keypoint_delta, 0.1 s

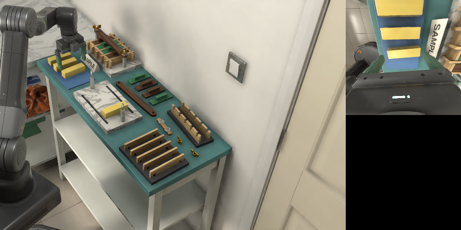R -358 1165 1625, 0 100 0, 74 0 67, 110. Base. Camera 1234, 5 66 75, 100 -7 0

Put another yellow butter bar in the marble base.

R500503500 B500500500
